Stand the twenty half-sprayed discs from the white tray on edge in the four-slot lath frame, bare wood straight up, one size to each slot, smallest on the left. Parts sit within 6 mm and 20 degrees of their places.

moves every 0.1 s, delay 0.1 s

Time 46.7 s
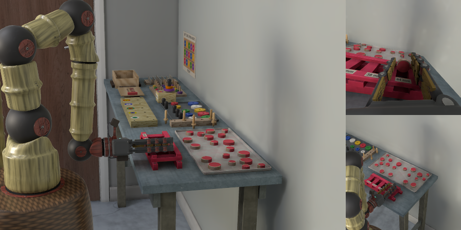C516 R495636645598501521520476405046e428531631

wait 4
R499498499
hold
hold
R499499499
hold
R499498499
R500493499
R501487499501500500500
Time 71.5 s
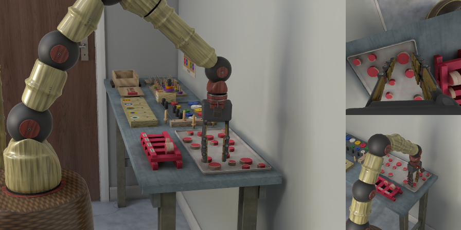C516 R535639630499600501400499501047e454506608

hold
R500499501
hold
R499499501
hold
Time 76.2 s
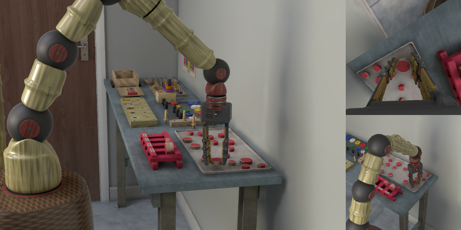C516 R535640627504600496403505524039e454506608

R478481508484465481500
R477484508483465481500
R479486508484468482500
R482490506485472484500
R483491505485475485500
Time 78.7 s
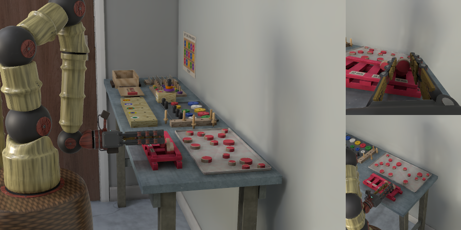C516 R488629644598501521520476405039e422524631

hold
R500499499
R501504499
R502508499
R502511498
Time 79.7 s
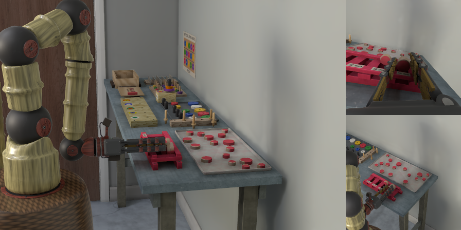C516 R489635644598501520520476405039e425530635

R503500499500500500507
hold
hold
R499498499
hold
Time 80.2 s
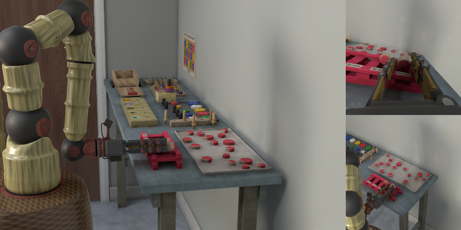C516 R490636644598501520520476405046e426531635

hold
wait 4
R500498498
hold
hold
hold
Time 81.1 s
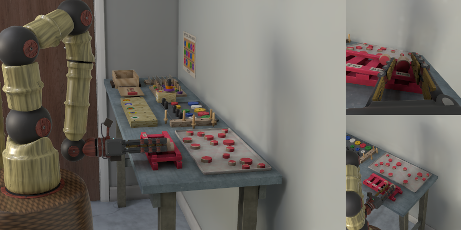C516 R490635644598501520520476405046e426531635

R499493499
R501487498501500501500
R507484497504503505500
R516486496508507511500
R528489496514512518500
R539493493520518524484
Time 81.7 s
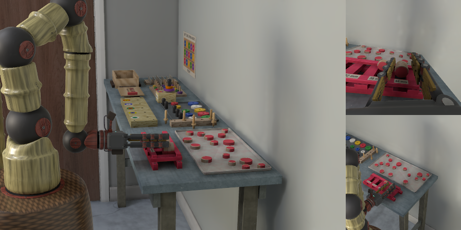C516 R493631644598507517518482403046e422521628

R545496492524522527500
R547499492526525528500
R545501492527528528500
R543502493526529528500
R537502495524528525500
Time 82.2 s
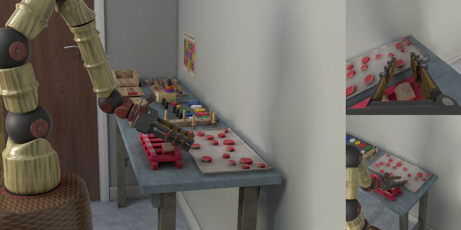C516 R515630640587549491477522405037e418505612

R531502495521525521500
R525502495518523517500
R522502494516522516500
R520503495514523516500
R521504495514524516500
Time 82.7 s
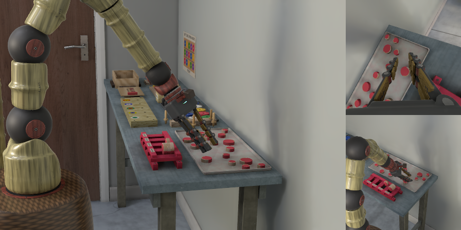C516 R531632638556581482430534437030e430500613

R522505495515527517500
R523506494517530518500
R523508494518532519500
R523509494517532519500
R518510495513527516500
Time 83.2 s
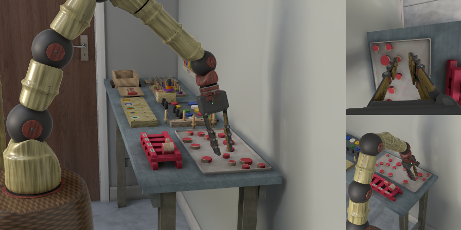C516 R543635636520597488403519487030e450506613

R513510496510520512500
R505507498505511507500
R501501499502504502500
hold
hold
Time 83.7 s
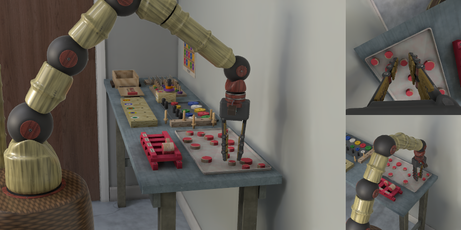C516 R550639634499600499402499519030e464514611

hold
hold
R499499501
R499499501
hold
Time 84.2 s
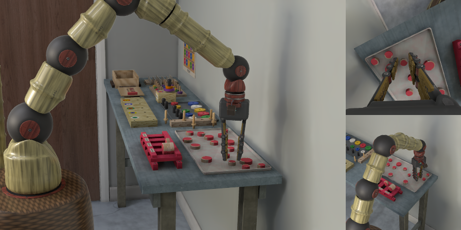C516 R550639634500600499402500519030e463514611

hold
hold
R499503500
R498508500
R498513499
R499512499500500500492
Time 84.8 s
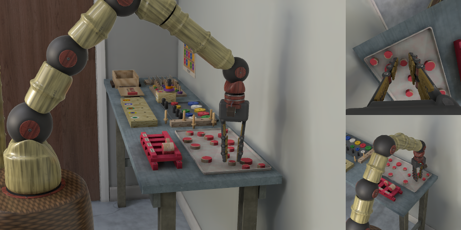C516 R550641635500600499402500519030e464514612

R499507499
R499501500
hold
hold
hold
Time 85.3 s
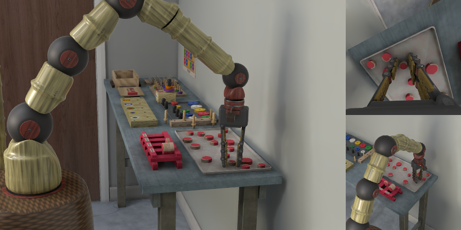C516 R549645634500600499402500519028e466516612

R499499500500500500494
hold
R499499500500500500491
hold
hold
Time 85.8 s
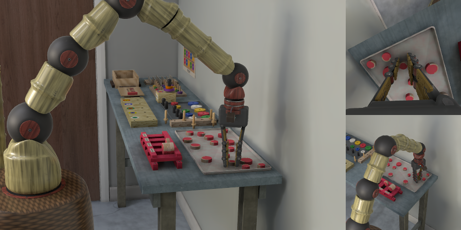C516 R549645634499600499402500519022e466516612

R499498500500500500504
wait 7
R499498499
hold
hold
hold
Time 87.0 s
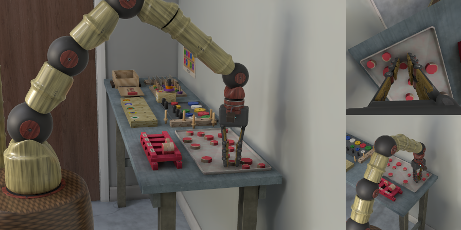C516 R549645634499600499402499519022e466516612

R499492500
R498486501500499499500
R493481505498491495500
R485482511495482490500
R475483519491470484500
R469483525488462479500
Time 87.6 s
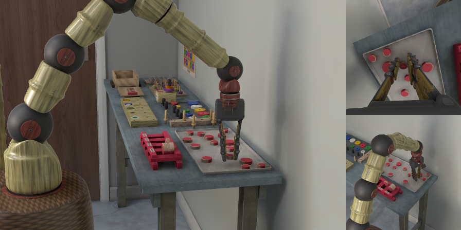C516 R547639636506600497400506507022e459511612

R467486526487460478500
R469488524487463479500
R474492520487469482500
R478493518488473485500
R480494515489476486500
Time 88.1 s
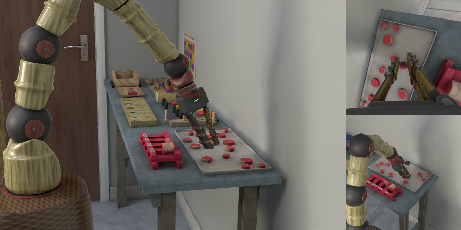C516 R532633649545589492425533443022e434501615

R480494515489478486500
R478494516488478484500
R476494518487477482500
R471494522484474479500
R467494526481473475500
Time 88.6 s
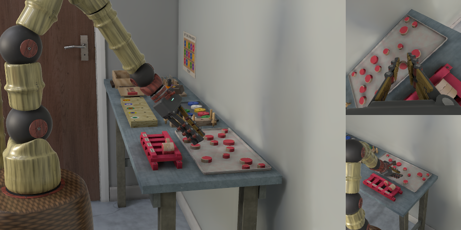C516 R521631657570572498464532413022e421502614

R464494530479473472500e492515521
R462494533478475470500
R461495535478479470500
R460497535479484471500
R461498533482489474500
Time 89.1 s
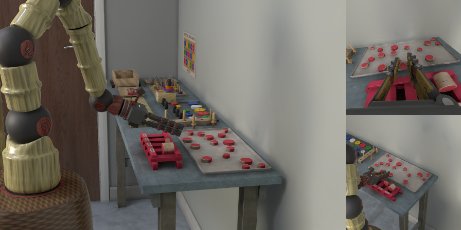C516 R502629673593534514515501401022e416510625

R464500530484493478500
R473504522488497484500
R482507514492500489500
R492505506496501494500
hold
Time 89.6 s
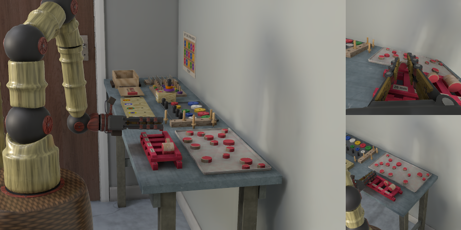C516 R486630687598506520521471407022e413525648

hold
hold
hold
hold
hold
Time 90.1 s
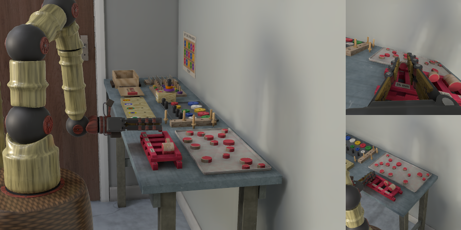C516 R486631688598504520520469407022e412526650

hold
R501498498
hold
hold
R499499499
R500501499
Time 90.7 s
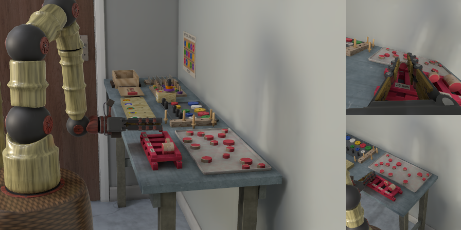C516 R486631687598504520520469407022e413526650

R501504499500499499500
R501507499
R501508499
R500507499
R500505499
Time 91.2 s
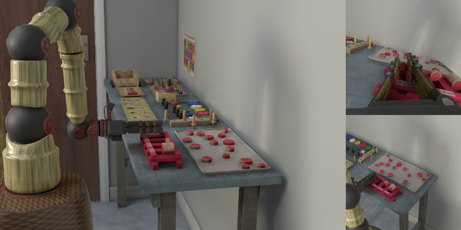C516 R487634688598503521521469407022e414529653

R501502499
R502500500
R501499499500500500510
R500499499500500500508
hold
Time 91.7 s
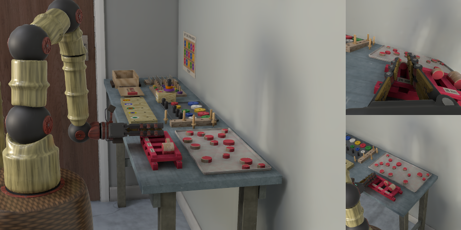C516 R487636688598504521521469407022e415531654

hold
hold
hold
hold
hold
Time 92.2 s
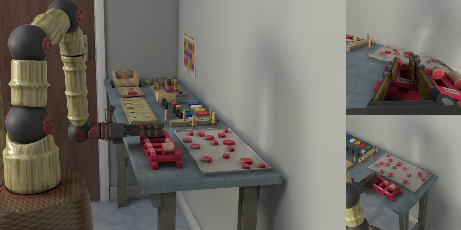C516 R487636688598504521521469407030e415531654

hold
hold
R499498498
hold
hold
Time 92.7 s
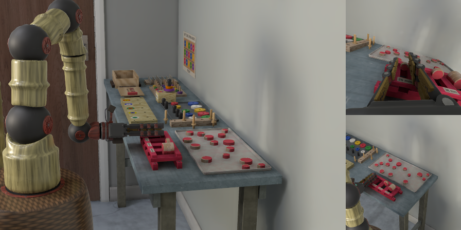C516 R487636688598504521521469407030e415531654

R500498499
hold
R500497499
R500492499
R500486499502500500500
R502481502509500505500
R506479506519500511500
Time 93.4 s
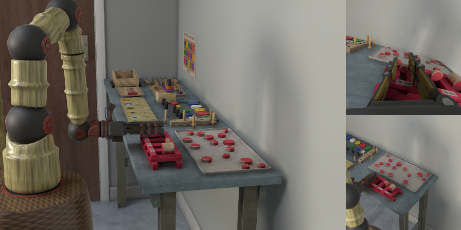C516 R487634688598503521521469407030e414529652

R511481512533501520500
R515487515543503527505
R516492518547508532500
R516496518545513534500
R515498518543518535500
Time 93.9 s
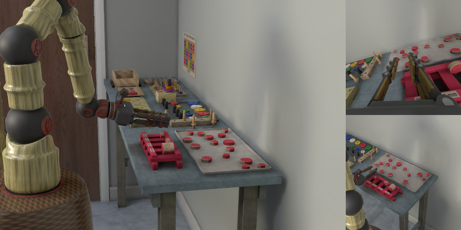C516 R493627694594526524515533407031e413515634

R514500517541523535500
R513501516537527535500
R513502515533530534500
R512502514529531530500
R511503513524532528500
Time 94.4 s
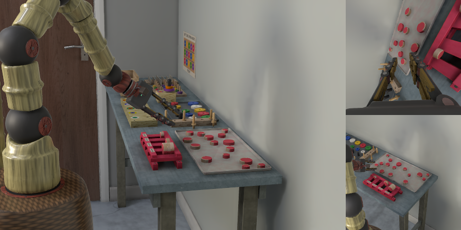C516 R501628703575563518448574457035e415508626

R510503511521533526500
R511503511519535525500
R510505510517538525500
R510506511515542525500
R511508512513546526500
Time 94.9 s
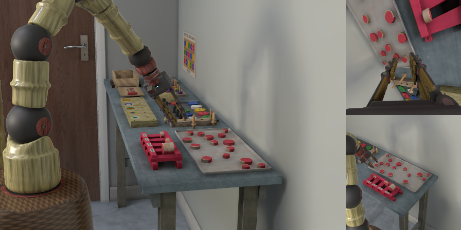C516 R507630710548587508415545526035e426507634

R512510512511548526500
R511511511509547524500
R509511509506543521500
R506511506503533516500
R504512503501523511500
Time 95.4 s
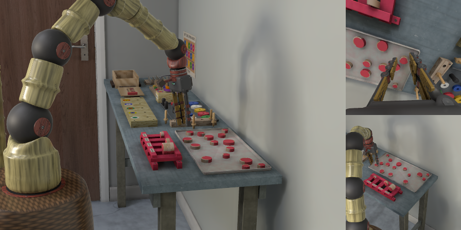C516 R513636717510599500454505589035e444518646

R502507500500512505500
R500502499
hold
R499498499501500500500
hold
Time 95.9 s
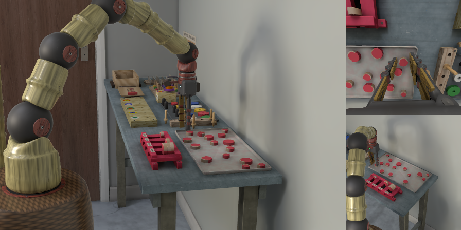C516 R514639718500600499474501597035e450523649

hold
R499502498500497500500
R499504497499495500500
R499505497
R500505498500498500500
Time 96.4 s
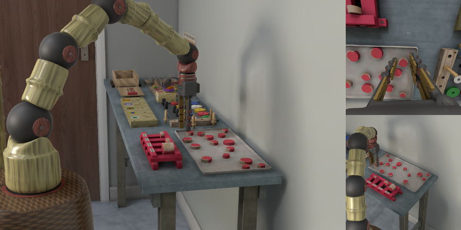C516 R514641718500600500471500596035e450523649

R499508499
R499510499500500500493
R499506499
hold
hold
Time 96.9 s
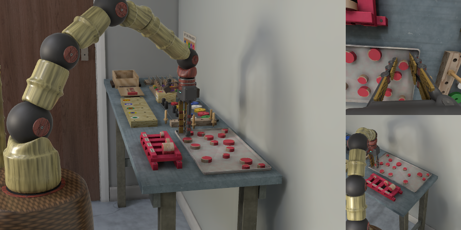C516 R514645718500600499470501595035e451525650

hold
R500498499501500500497
hold
R500499498500500500496
R499498498500500500490
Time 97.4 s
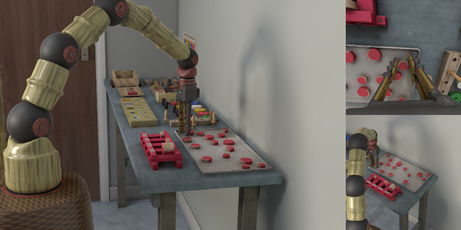C516 R514645718500600500470500595029e451525650

R499498499
hold
hold
R500492499
R499485498500498499500
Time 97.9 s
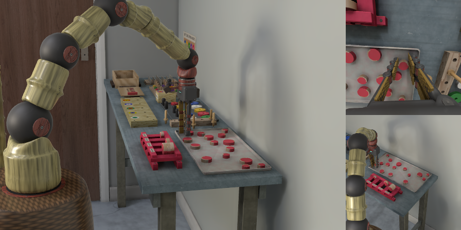C516 R514645718500600500470500595028e451525650

R498479495501490495500
R494479491501480491500
R491480486500468485500
R489481483498458480500
R488484480495453476500
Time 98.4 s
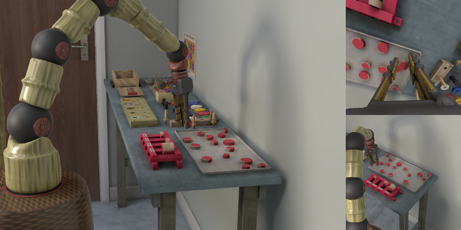C516 R512636714515599503440507580028e443517644

R487485480492454475500
R488489480490457476500
R489490482488460476500
R490492483487465477500
R490492484487469478500
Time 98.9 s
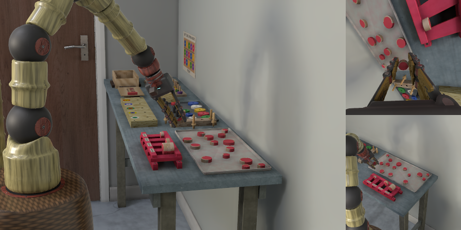C516 R506630705549586514413548514028e425506629

R491493485485471478500
R491493484484472477500
R490493483481473475500
R490493480478473472500
R489493479473473469500
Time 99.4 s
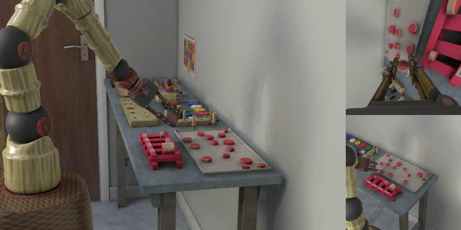C516 R501628697571566522446573457028e414507618

R487494478469474466500
R487494477466477464500
R486496476464481464500
R486497475461486465500
R486499474459492465500
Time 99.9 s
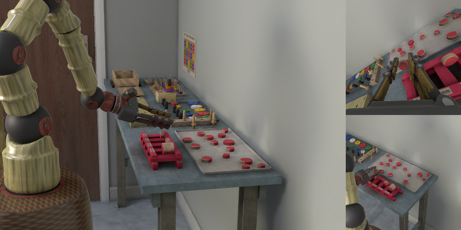C516 R494626685591532528512544411028e409514616

R487501475460497468500
R489504478464500473500
R492508482472503481500
R495510487481504487500
R497507492491503493500
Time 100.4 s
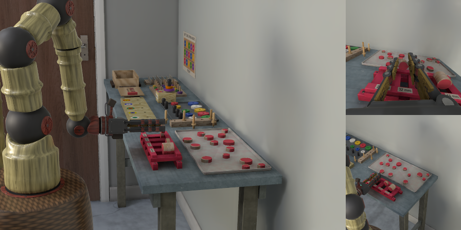C516 R488629675597504522522478405028e412524634

R499502496497501498500
hold
hold
R501503499
R503507499500500499500
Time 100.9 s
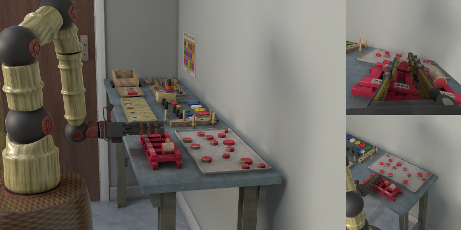C516 R488630674598501521520472406028e413527638

R503510499
R501510499
R500507499
R500504498
R501502498
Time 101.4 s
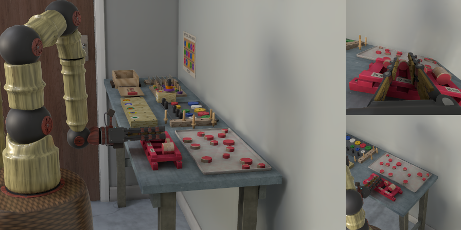C516 R489635675598501521520472406028e415532643

R502500499500500500510
R501499500500500500507
hold
hold
R500498499
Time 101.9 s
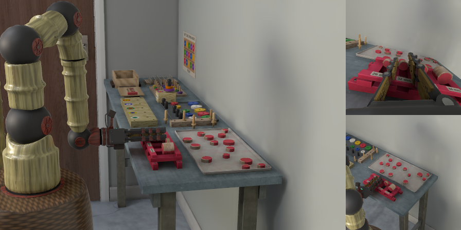C516 R489636675598501521520472406032e416533643

hold
hold
hold
R499493498
R500486498
R503478496505501503500
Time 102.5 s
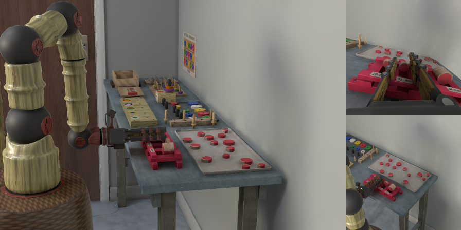C516 R489635675598501521520472406035e416532643

R508474492511502508500
R516475486524505516500
R523481479534509524506
R527489477540514529500
R526494478540519530500
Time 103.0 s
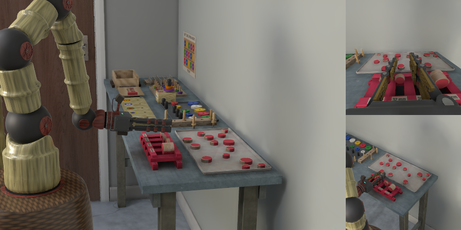C516 R496625670597516516516505401035e412517623

R525499480539524529500
R524501482537527529500
R522503483535530527500
R521503485532532526500
R518504486527532523500
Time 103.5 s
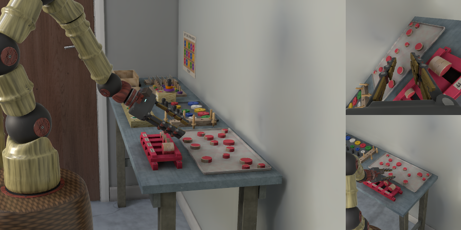C516 R509625660583556502460561431041e408506606

R517504488524532521500
R515506487521532519500
R515505488519533518500
R514507488518535518500
R515508488518537518500
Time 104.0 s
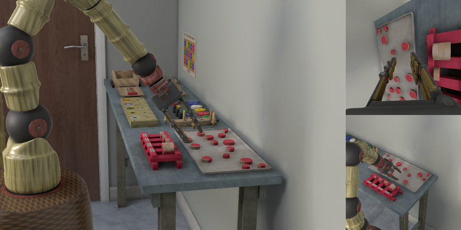C516 R518628654554584492416554495041e419501610

R516510487517541519500
R516510487517544520500
R515512488515543520500
R513513489512539518500
R510515491508531514500
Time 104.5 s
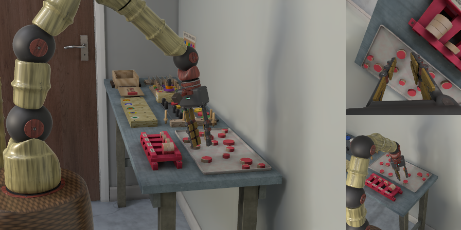C516 R526633648516598493427517567041e439504614

R506514494506521509500
R502509496503511504500
R500502498501504501500
hold
hold
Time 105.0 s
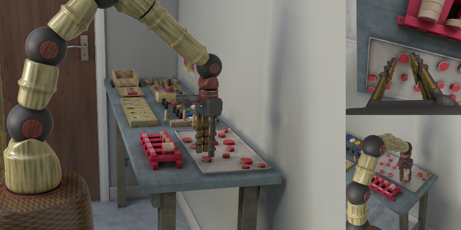C516 R530639645500600499453500588041e450509614

hold
hold
hold
R499499500
hold
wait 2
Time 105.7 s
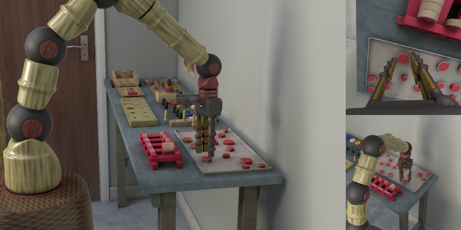C516 R530640646500600499452501588041e450509614

R499503499
R499508499
R499511499
R500510499
R501506497
R502501494
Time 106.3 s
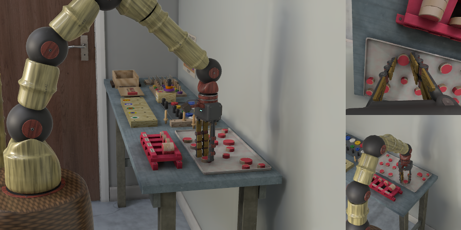C516 R530644646500600499452501588041e452511615

R504498490
R506497486
R508498484
R509498483
R508499484
